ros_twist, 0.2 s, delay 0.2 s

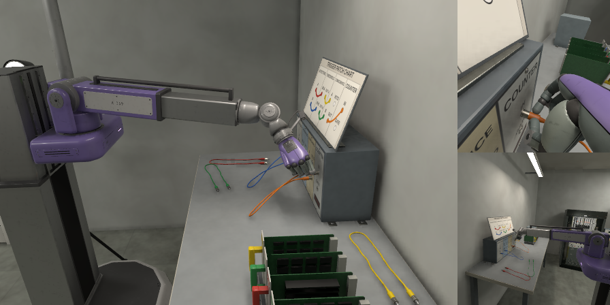R 862 -273 133, 50 3 -87, 6 -100 0, 0, tips 15 37 105, 19 58 104, 7 32 69, -9 28 64, -18 31 56. Base. Camera 627 -1194 589, -2 93 -37, 100 0 -5

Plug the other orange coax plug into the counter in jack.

twist: {linear: {x: -0.099, y: 0.018, z: 0.087}, angular: {x: 0.05, y: 0.05, z: -0.15}}
gripper: {position: 0.002}
thumb: {thumb_x: 0.003, thumb_y: -0.033, thumb_z: 0.003}
index: {index_x: -0.005, index_y: 0.030, index_z: 0.005}
middle: {middle_x: 0.000, middle_y: 0.000, middle_z: 0.010}
ring: {ring_x: -0.004, ring_y: 0.003, ring_z: 0.015}
little: {little_x: -0.003, little_y: 0.000, little_z: 0.017}
cmd_vel: {linear: {x: 0.000, y: 0.000}, angular: {z: 0.00}}
